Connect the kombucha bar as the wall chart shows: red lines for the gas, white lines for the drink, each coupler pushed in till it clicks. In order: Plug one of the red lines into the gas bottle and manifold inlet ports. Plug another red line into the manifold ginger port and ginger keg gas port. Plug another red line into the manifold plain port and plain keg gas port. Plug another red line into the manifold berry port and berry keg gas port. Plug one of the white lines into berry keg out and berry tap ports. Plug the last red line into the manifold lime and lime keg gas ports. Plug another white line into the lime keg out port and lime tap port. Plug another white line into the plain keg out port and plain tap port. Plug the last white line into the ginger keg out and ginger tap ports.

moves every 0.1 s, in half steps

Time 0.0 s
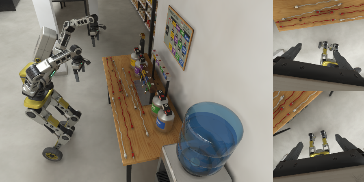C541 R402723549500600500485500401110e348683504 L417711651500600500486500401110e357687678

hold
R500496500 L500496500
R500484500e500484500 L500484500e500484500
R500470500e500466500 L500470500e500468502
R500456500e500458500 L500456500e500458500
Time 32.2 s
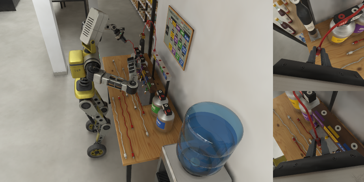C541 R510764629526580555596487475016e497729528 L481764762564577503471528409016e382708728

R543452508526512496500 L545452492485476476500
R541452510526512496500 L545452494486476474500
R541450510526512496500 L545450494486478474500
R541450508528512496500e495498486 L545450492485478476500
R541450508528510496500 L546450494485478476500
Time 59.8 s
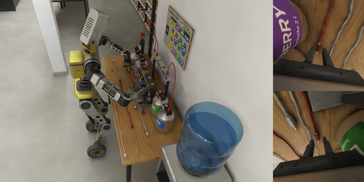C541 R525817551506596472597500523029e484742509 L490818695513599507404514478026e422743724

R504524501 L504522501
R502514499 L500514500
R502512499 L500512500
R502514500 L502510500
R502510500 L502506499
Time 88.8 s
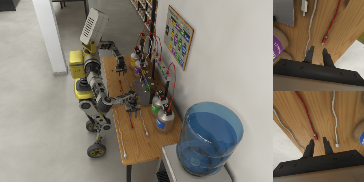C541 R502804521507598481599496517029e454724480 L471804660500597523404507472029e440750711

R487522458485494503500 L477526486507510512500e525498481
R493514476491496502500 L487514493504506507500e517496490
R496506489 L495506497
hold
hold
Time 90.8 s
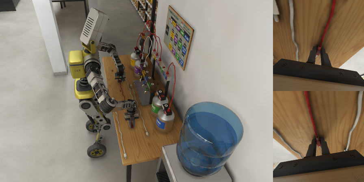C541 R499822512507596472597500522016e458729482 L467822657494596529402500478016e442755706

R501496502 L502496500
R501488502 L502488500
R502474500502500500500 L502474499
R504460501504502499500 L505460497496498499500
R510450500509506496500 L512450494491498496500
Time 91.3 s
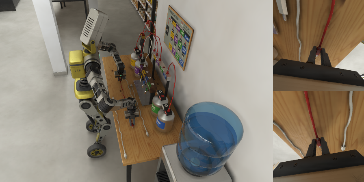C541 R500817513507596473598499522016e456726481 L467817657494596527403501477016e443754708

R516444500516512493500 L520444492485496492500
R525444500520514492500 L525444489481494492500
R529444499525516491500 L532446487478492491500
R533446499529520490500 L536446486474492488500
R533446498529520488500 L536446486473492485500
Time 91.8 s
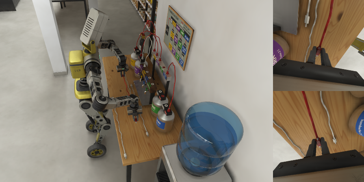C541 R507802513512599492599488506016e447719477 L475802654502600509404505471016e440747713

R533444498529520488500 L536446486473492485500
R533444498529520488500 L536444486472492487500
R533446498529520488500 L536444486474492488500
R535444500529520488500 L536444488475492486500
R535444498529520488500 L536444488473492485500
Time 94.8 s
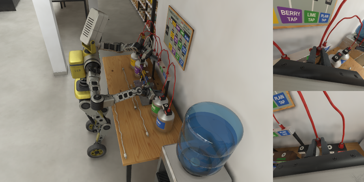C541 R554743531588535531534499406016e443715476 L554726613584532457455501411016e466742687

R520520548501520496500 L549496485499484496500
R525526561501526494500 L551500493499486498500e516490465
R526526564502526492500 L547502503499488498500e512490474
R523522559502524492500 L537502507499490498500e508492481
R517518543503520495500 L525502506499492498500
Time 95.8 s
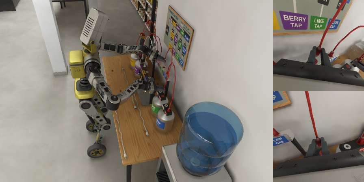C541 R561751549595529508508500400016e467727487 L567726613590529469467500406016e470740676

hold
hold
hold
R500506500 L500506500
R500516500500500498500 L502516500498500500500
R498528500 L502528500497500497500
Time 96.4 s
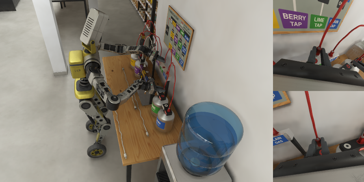C541 R561752549595529508508500400016e467727487 L567727613590529468467500406016e470741676

R498534500500500498500 L501534502
R500534500 L500534500
R500530500 L500530500
R500524500 L500524500
R500518502 L500518500
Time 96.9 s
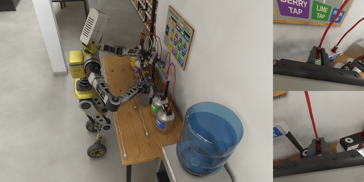C541 R561761549596528508508500400016e467731488 L567736613591528468467499406016e468746676

R500512500 L500512500
R500510500 L500512500
R500510500
L500510500500498502500
hold
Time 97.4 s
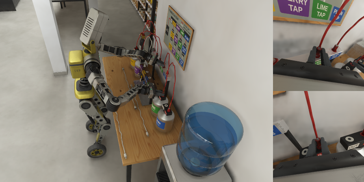C541 R561762549596527508508500400016e467731488 L567737613591526468467499405016e467748676

hold
hold
R500514500 L500516500501500504500
R500524500499500506500 L502524499501500506500
R500532500500500508500 L502532499502500509500
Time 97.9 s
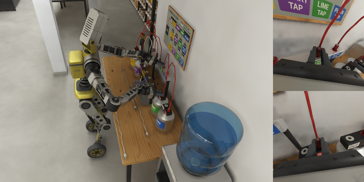C541 R561763549596527508508500400016e467732488 L567738613591526469468499405016e467748676

R502542500500500510500 L502544499
R502546500 L502546499504500511500
L502540499
R500530500 L502530499502500509500
R500520500501498506500 L500520498501500506500
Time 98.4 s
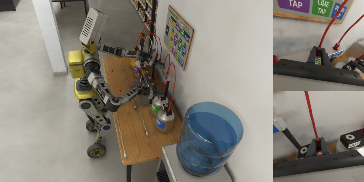C541 R561764549596527507508500400016e467733489 L567739613591527469468500405016e467749675

R500508500501498504500 L500508500
R500498500500500502500 L500500500499500504500
R500496500 L500498500
Re502488499
L500496500500500500500
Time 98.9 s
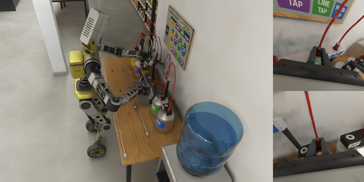C541 R561764549596528508508500400016e467732488 L568739613591528469468499405016e467748676

hold
hold
R498496500500500498513 L498496500500500500513
hold
R498498500500500500500
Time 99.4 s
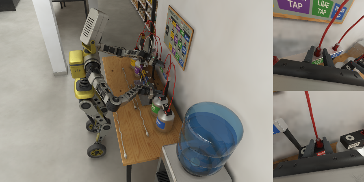C541 R561763549596528508508500400029e467731488 L567738613591528469468499405029e467748676

hold
hold
R492500500 L493500503
R482496498 L482498506
R466494496500498502500 L466496513500502500500e489504530
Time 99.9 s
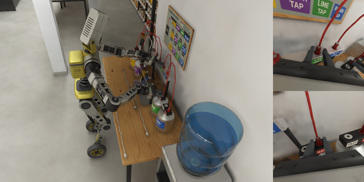C541 R558763549596528508508500400029e466730487 L565738614591528468467499405029e466749677

R454494493497496503500 L453496516501502502500
R451498489493494504500 L445500516507504506500
R457502484488490507500 L441508513510508509500
R466510478482484514500 L444516512515510514500
R477516474479480518500 L449524509519512517500
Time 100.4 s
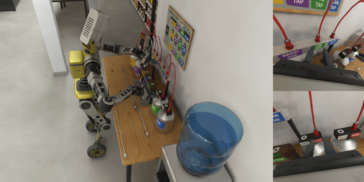C541 R547764544592538514519490402029e457724481 L549740618586538466461505408029e462749688

R482518473477478517500 L454526506519514517500
R482518471477478517500 L453528508521514517500
R482518471477480517500 L453528508521514517500
R482518471477480517500 L453528508519514517500
R484518472476478517500 L453528508518514519500
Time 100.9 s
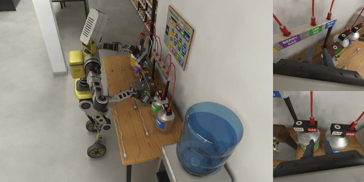C541 R542769536580556521541475412029e448719477 L536748620574557464448514416029e460745695

R483518469476478517500 L451528507520514519500
R483518469477478517500 L451528507521514517500
R483518469477478517500 L453526509521514517500
R480520471476478517500 L452526511521514517500
R480518471476478517500 L451526509519514517500e500482510
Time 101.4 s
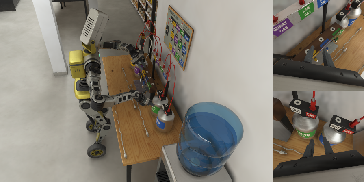C541 R537774528566572522562465430029e444716476 L523755622558575468435519427029e459741698

R481518469477478519500 L451526509518514519500
R481518467477478519500 L453526509520514519500
R481518469476478517500 L453526509521514517500
R481518469476478517500 L453526509519514517500
R481520469477478517500 L454530512519512517500
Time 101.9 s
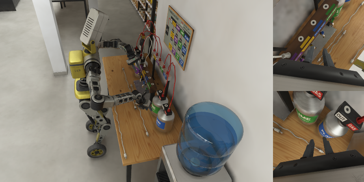C541 R532779519548586516581464453029e444716476 L509762625541588477423520440029e459738700

R485522468477478517500 L460534513521512517500
R489528467477478517500 L468542513521514517500
R493534470476478517500 L476552515518514519500
R497540470476478517500 L481560518518514519500
R499542469476480517500 L489564522519514517500
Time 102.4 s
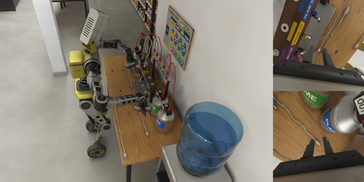C541 R529787511533594506592470476029e448718477 L502774629525596488414517453029e460739699

R499544469477480519500 L491566521519514517500
R501544471477478517500 L489568520521512517500
R501542469476478517500 L489568520521512517500
R501542469476480517500 L491566522519514517500
R501542469477480517500 L491566522519514517500
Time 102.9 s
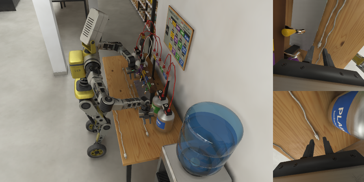C541 R530798503517598489599483501029e457724481 L500793635508600504406509467029e460743695

R501542469477478517500 L491564521519514515500
R501538471478480515500 L492558519517512514500
R502532476481484512500e527512517 L492550517515510514500
R502522482488488507500e516504510 L495536513510508509500
R503512488493492504500 L496520507507504504500
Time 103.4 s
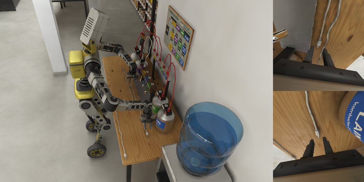C541 R530808495507596473598499520029e464728485 L497808640496598519402501478029e462747690

R499506496495496503500 L497510503503502503500
hold
R500500500
hold
hold
R500510500 L502510500
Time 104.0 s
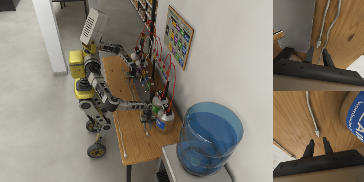C541 R530809495506596472598500522029e465728486 L497809640495598520402500479029e462747690

R500522500 L500522500
R500538500500498500500 L500536500
R498548500 L500548500500498500500
R498546500 L500548500e496514491
R500538500 L500536500e497508493
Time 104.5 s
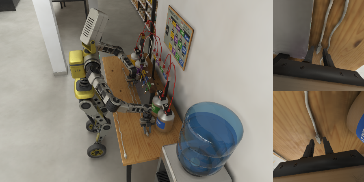C541 R530820495506596472597500522029e467732488 L497820640495598520402500478029e461751688

R500526500 L500524500
R500514500 L500514500
hold
R500500500
hold
L500500500
R500500500500500500471 L500500500500500498471
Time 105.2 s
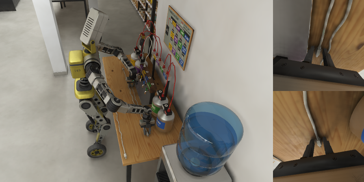C541 R530822495506596472597500522029e468734489 L497822640495598520402500478029e460752687

hold
L500500500500500500500
hold
hold
R500494500 L496494499
R500484500 L492484498
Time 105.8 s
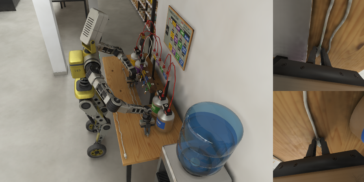C541 R530822495506596472597500522016e467734489 L497822640496598520402500478016e460752687

R500470502502502499500 L491470496498500500500
R499458504505504497500 L489460495496498499500
R501452504510508494500 L489454493491498496500
R503450505514514491500 L491452494485496494500
R503454505519520488500 L497456495481494492500
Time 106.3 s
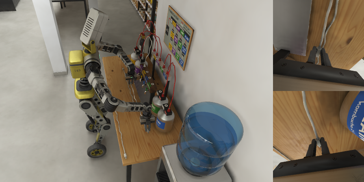C541 R530811496509597478599494516016e463728485 L494811638499599513403502476016e459749693

R503456507524522485500 L501460494478494491500
R503458507526522486500 L504462493476494490500
R503458507526524486500 L503462495476494490500
R504458507524524483500 L503462495476494488500
R504456507524522483500 L503460495474494488500
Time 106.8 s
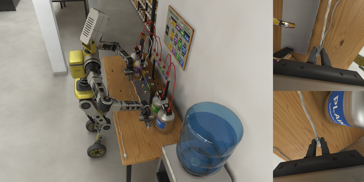C541 R531799498521598497597479491016e454722479 L495800637509599491405506470016e452747703

R504456507524522485500 L503460495474494490500
R505456505526524486500 L503460495476494490500
R507456506526524484500 L504460493476494488500
R505456505524522483500 L504458493474494488500
R504456507524522485500 L505458495474494488500
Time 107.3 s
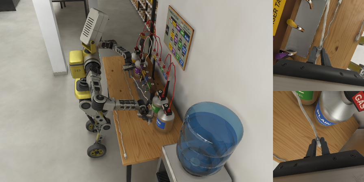C541 R532788499535593513589471466016e444716476 L496790635519594471407508463016e444746711

R508456508526524486500 L505460495476494490500e471490528
R514456509526524484500 L508460494476494490500
R516456510524524483500 L510458494476492488500
R520456513524522485500 L510462494476492488500
R522456513524522485500 L512462493474494490500
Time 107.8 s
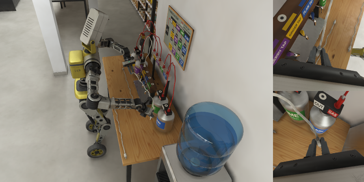C541 R536774502554581524573470438016e438712475 L498778634533581451411508454016e436745717

R523456514524524483500 L514460493474494490500
R523456514524524483500 L514460493476494488500
R523456514524522483500e488504497 L512460493476494488500
R522456511526522484500 L514460495476494488500
R522456511526524486500 L514460493474494488500
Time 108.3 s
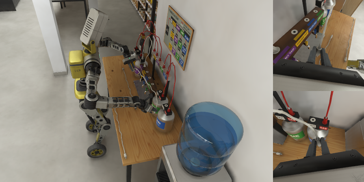C541 R542762506571564528552478418016e434712474 L502766632544563436415506448016e430745720

R522458513524524485500 L512458494474494488500
R523456514524524483500 L512458494476494490500
R522456511524524483500 L512458494476494490500
R521460517524522485500 L514462491476492488500
R516464526522520487500 L517466488478492489500
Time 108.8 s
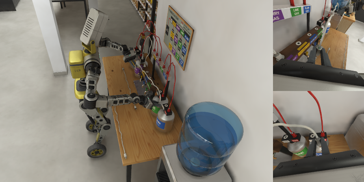C541 R548750510585547523530492405016e434712474 L506755630554542427419502441016e426747721

R510476545517514488500 L523476481483490492500
R505486567512510491500 L529484472489488495500
R500496586508506492500 L535492463495486497500
R495504600504502493500 L539498458499484498500
R491506607504500493500 L539502456499482498500
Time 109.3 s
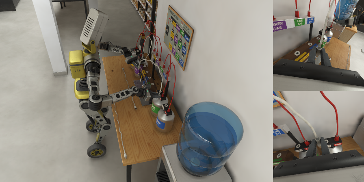C541 R549748530591537521522500403016e442716476 L514751622564532430426500432016e434756712

R491506607502500492500 L541502456499482498500
R494508603501500494500 L542502454500484500500
R496510598501500494500 L542502452500484500500
R504508579 L547502447500480498500
R513506559501500496500 L551504442500478498500
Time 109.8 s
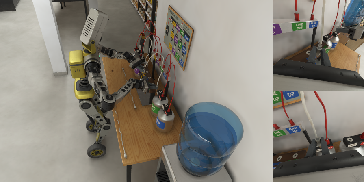C541 R548750556593532521522500402016e461722483 L526752608575531442439500421016e445766693

R525504535e543506527 L556504435499476498500
R532504520500500498500 L559504432499476498500
R533504510500500498500 L554502437500478498500
R527504506 L548502445500480498500
R519502505500500498500 L534502459498486500500
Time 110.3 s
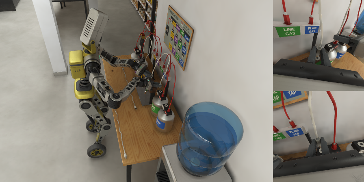C541 R555751562593530521522500402016e470724488 L540753593585530457455500411016e454769665

R512500503 L522502474500490500500
R506500501 L511500490
hold
hold
R500506500 L500506500499500496500
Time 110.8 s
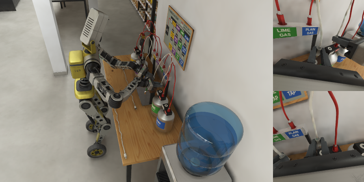C541 R557751563593529521522500402016e471724489 L544753588588530463461500408016e456769660

R500516500 L500514500497500493500
R502526500500500498500 L500526502494500490500
R502534500 L498534501494500488500
R502536500 L498536501496500489500e476520507
R502530500 L498532500497500493500e482512506
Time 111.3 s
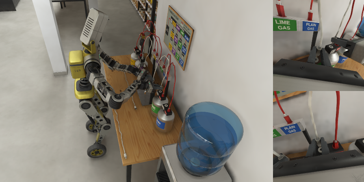C541 R558758563594528521522500402016e471727490 L544760588590520462461500408016e450774660

R500524500 L500524500e487508501
R498520500 L500518500e490508498
R500514500 L500514500
R502514500 L500512498
hold
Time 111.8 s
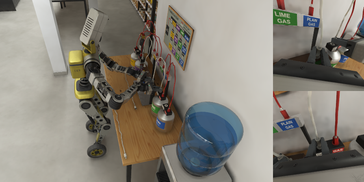C541 R557762563594528521522500402016e471729491 L544764588591518462461500408016e447776660

hold
hold
R504516501 L502516499501502504500
R504524501501500504500 L503524497
R506532501501500506500 L503534497503500507500
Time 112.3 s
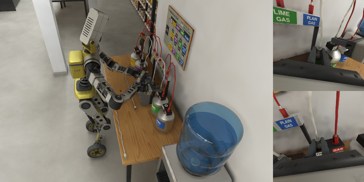C541 R557763563594528521521500402016e472730491 L544765588590519461461500408016e447776660

R506542501498498508500 L505542497502500509500
R506544501498498510500 L505546497504500511500
R506538501
R506530501500500508500 L503530497502500509500
R504518501501500506500 L503518497501500506500
